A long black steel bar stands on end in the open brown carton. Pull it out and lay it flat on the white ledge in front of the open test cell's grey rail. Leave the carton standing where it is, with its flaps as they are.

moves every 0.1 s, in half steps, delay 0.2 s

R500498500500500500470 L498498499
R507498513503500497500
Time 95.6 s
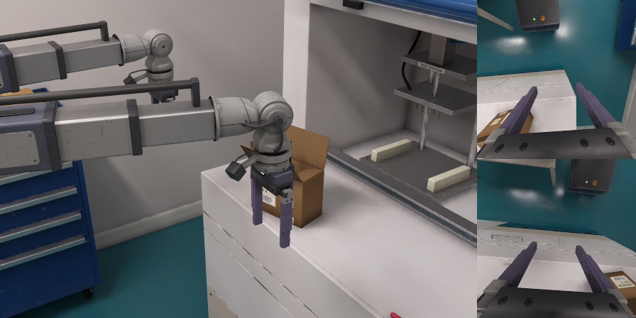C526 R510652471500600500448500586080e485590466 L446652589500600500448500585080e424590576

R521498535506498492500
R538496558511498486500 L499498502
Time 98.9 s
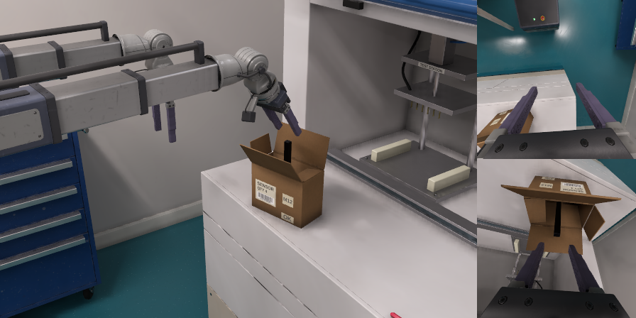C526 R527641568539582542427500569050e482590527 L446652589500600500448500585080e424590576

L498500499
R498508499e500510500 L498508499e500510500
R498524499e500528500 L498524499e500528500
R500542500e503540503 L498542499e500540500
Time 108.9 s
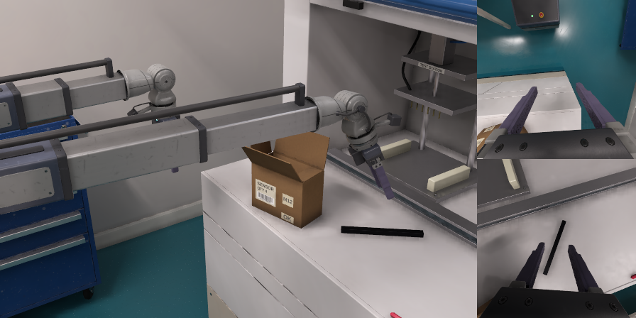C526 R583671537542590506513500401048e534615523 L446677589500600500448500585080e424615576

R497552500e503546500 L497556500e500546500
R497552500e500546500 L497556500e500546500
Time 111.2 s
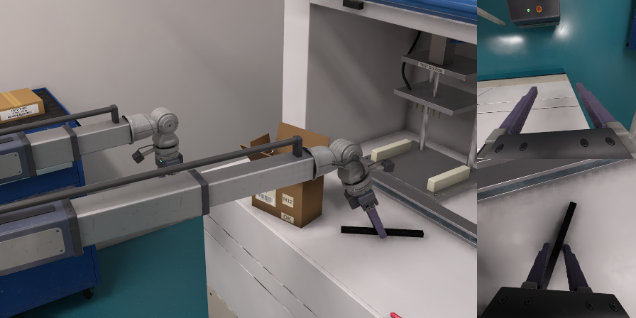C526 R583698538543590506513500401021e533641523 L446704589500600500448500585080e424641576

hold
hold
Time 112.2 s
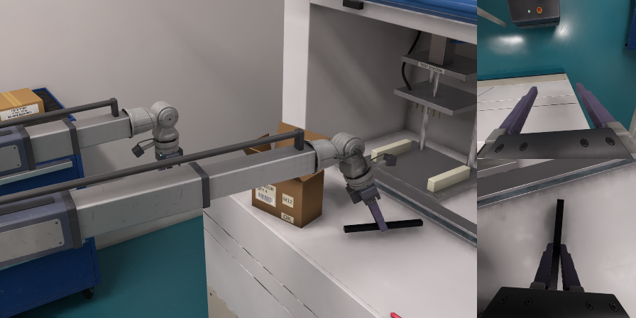C526 R583691537542590506513500401014e534634523 L446697589500600500448500585080e424634576

hold
R497494485500508500500
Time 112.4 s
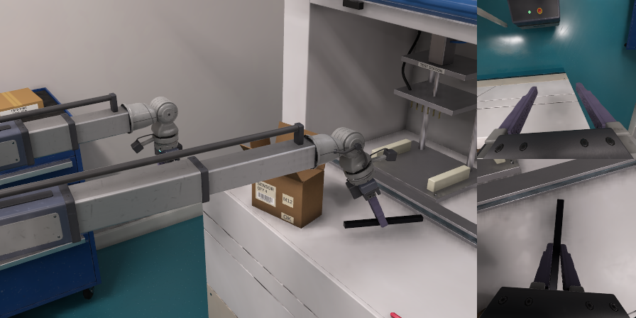C526 R583691537542590506513500401014e534634523 L446697589500600500448500585080e424634576

R495494468500518500500
R496494451500528500500
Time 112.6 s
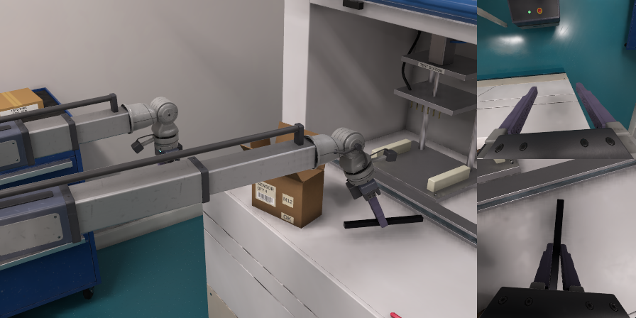C526 R583691537542590506513500401014e533634523 L446697589500600500448500585080e424634576

R495494442500532500500
R495494437500536500500
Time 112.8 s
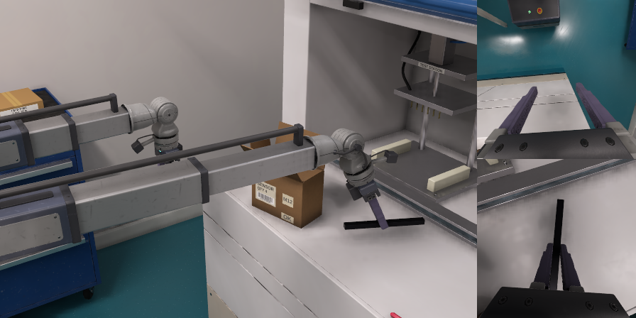C526 R583691533543590502505500400014e533634521 L446697589500600500448500585080e424634576

R494494434500536500500
R496494435500536500500
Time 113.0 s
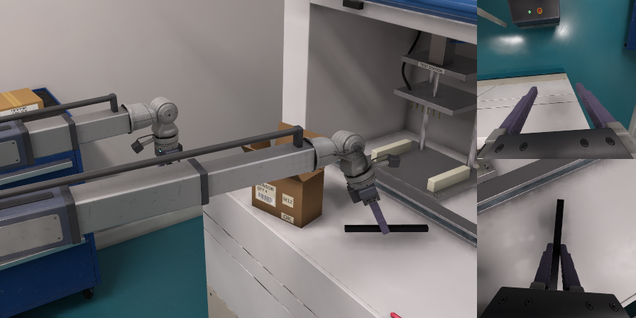C526 R582691527543590497492500400014e533634518 L446697589500600500448500585080e424634576

R495494437500536500500
R494496444500532500500
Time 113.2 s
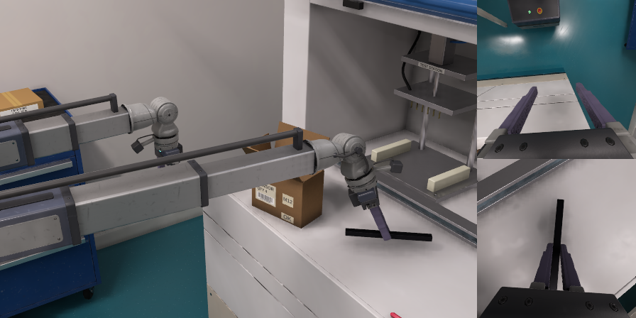C526 R582691520542590491479500402014e533634515 L446697589500600500448500585080e424634576

R494496449500528500500
R496494461500522500500
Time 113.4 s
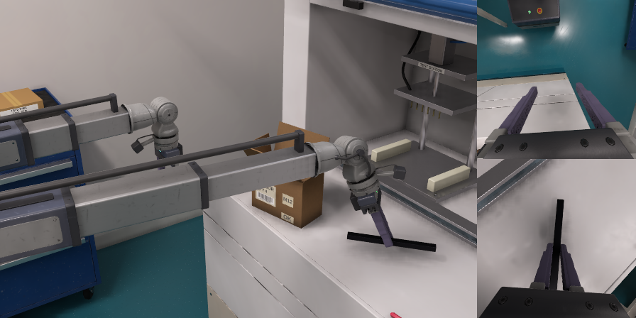C526 R582691513541590486466500406014e533634512 L446697589500600500448500585080e424634576

R497494472500516500500
R497496485500510500500
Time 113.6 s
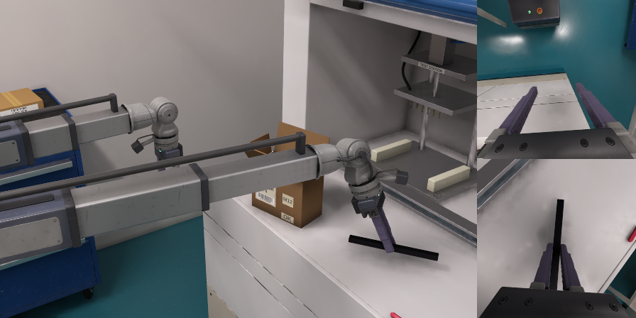C526 R582691508539590482457500410014e534634510 L446697589500600500448500585080e424634576

L497496500
R497494500500500500500
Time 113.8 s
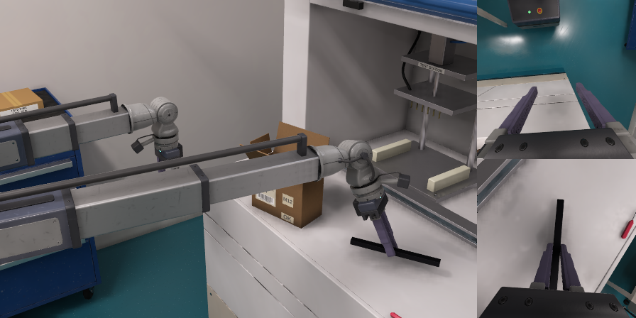C526 R581691506538590480453500412014e534634509 L446697589500600500448500585080e424634576

R497494500
R497496500 L498498499
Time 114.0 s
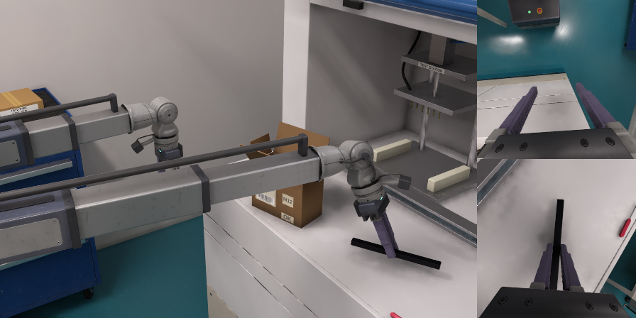C526 R582691505538590479452500412014e534634509 L446697589500600500448500585080e424634576

R497506500e500512500 L498508499e500512500
R497522500e500526500 L498524499e500526500
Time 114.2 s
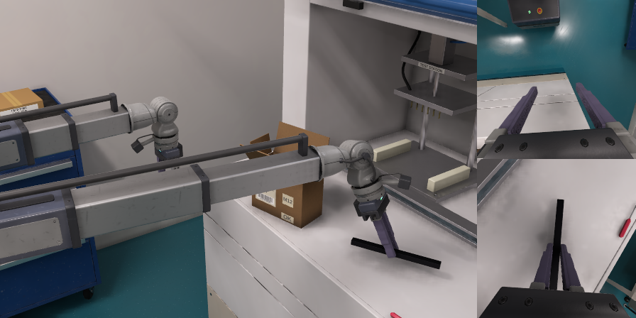C526 R581691506538590480452500412014e534634509 L446697589500600500448500585080e424634576

R497532500e500538500 L497534500e500538500
R498532499e500538500 L497534500e500538500
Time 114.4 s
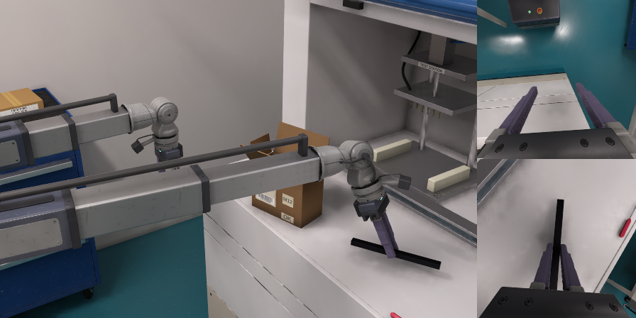C526 R581692506538590480452500412014e534636509 L446698589500600500448500585080e424636576

R498520499e501524498 L497522500e500524500
hold
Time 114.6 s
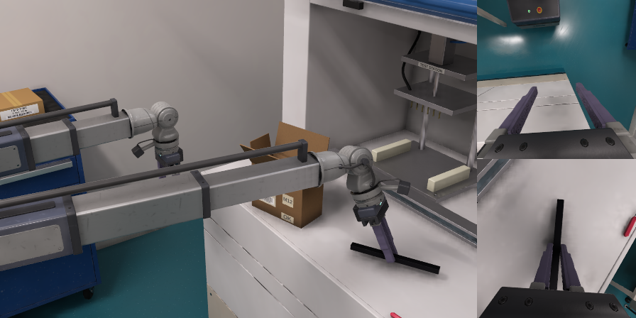C526 R581696506538590480452500412014e534640509 L446702589500600500448500585080e424640576

R497496500
hold
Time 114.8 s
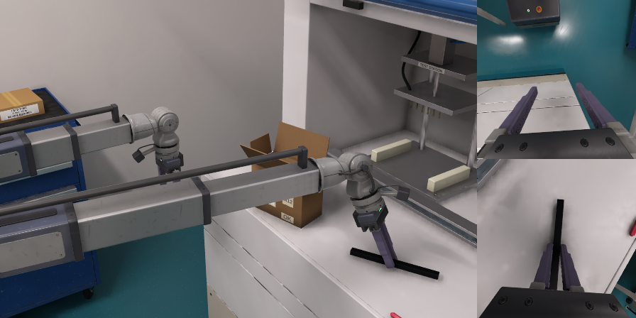C526 R582698506538590479452500412014e534642509 L446704589500600500448500585080e424642576

hold
R497498500502500501525
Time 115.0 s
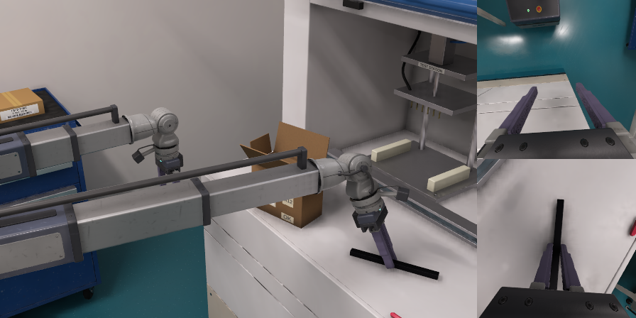C526 R581698506538590479452500412014e534641509 L446704589500600500448500585080e424641576

hold
L498498499
R497498497500500500500
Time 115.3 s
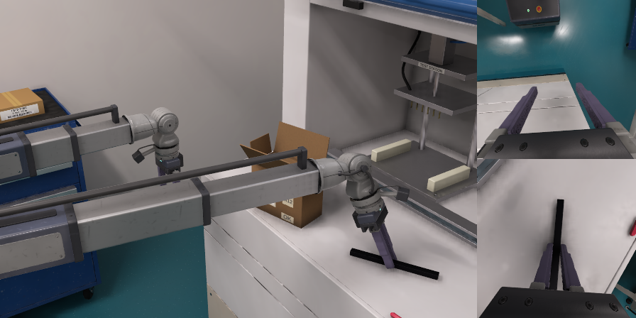C526 R581698506538590480452500412015e535641509 L446704589500600500448500585080e424641576

hold
R496498492
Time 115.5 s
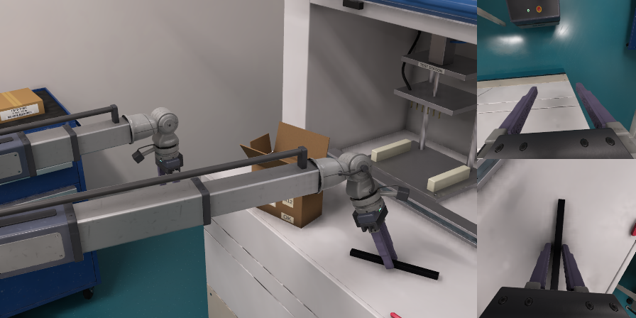C526 R582698507538590480452501412031e534641510 L446704589500600500448500585080e424641576

R499496492
R510488485496500492500
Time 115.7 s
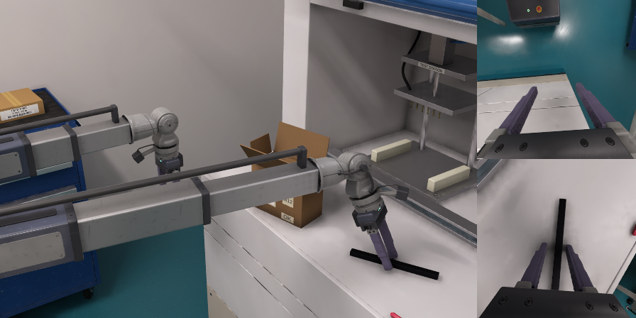C526 R581698507538590480452501412039e534641510 L446704589500600500448500585080e424641576

R519478479491500482520
R520464475484500475500
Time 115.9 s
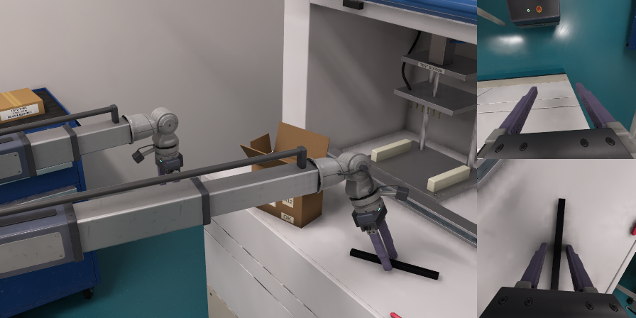C526 R582698505538590480452500412039e534641509 L446704589500600500448500585080e424641576

R515452471482500468500
R501444470482500465500
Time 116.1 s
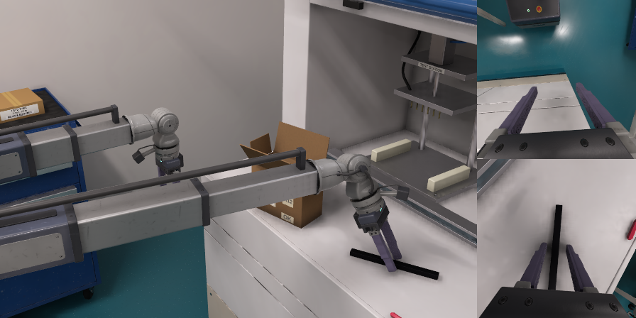C526 R584696503545586476452501412039e532641509 L446704589500600500448500585080e424641576

R483440473482500465500
R465446480484500472500
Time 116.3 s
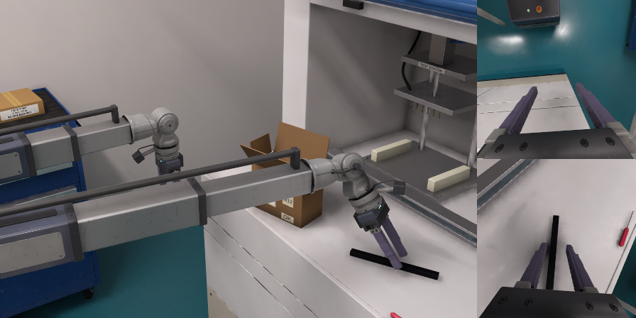C526 R586691500555578471452500412047e526641509 L446704589500600500448500585080e424641576

R456456485488500477500
R469474493
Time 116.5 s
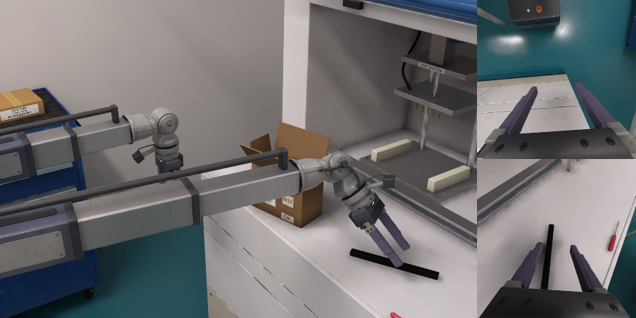C526 R583685497564569466452501412059e518641509 L446704589500600500448500585080e424641576

R487488497
hold
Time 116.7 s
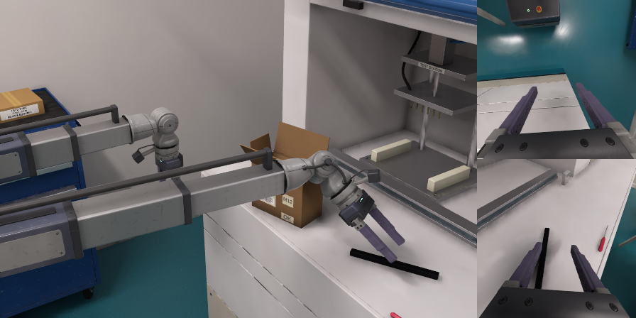C526 R579681496568563464453500412059e512641509 L446704589500600500448500585080e424641576

hold
hold
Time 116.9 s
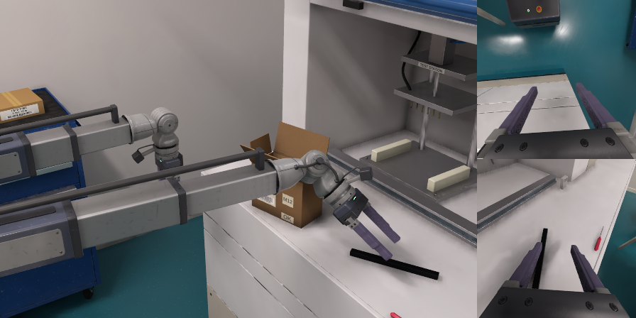C526 R578681496569563463452500412059e512641509 L446704589500600500448500585080e424641576

hold
hold
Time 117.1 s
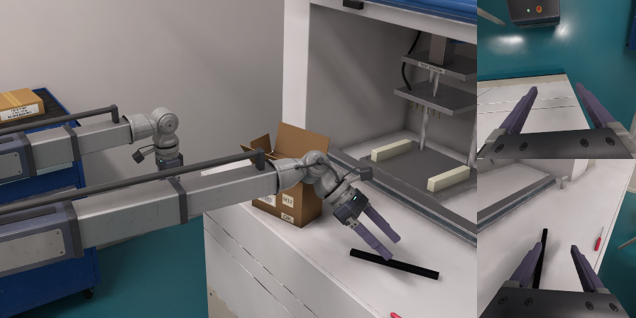C526 R578681496569563463452500412059e512641509 L446704589500600500448500585080e424641576

hold
hold
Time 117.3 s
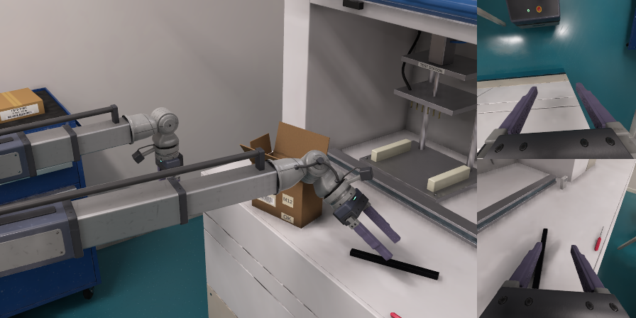C526 R578681496569563463452500412059e512641509 L446704589500600500448500585080e424641576

hold
hold
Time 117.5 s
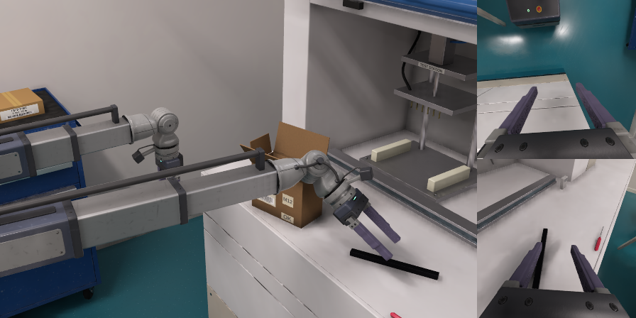C526 R578681496569563463452500412059e512641509 L446704589500600500448500585080e424641576

hold
hold
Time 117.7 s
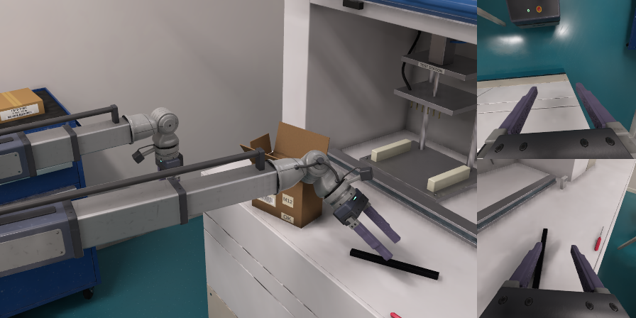C526 R578681496569563463452500412059e512641509 L446704589500600500448500585080e424641576

done
